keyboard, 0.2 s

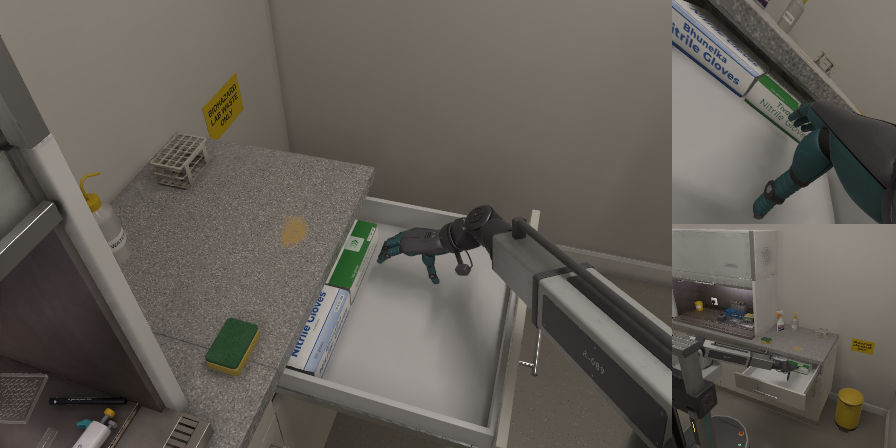R 108 965 828, -21 97 8, -92 -23 33, 93, tips 15 -20 117, 21 114 113, 4 114 118, -13 113 115, -28 109 93. Camera 1015, -4 70 71, 100 6 0

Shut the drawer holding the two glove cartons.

> d37 r28 i1 e3 j1 index 0 -7 4 middle 0 -7 3 ring 0 -7 3 little 0 -6 3
